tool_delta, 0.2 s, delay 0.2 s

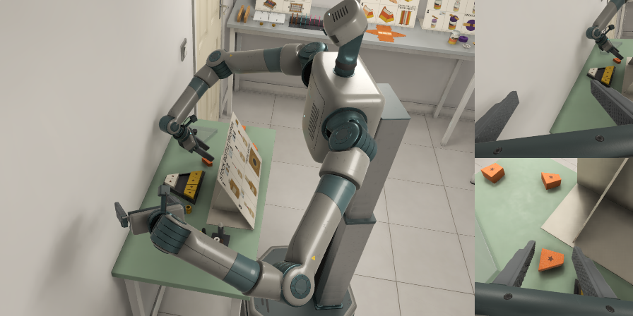R -69 1286 1437, 61 76 21, 33 0 -94, 66. L -217 892 782, -41 48 78, 91 12 40, 128. Base. Camera 1350, 3 67 74, 100 -5 0

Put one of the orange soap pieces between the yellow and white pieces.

R493499509500500500500 L500500500 B500500500
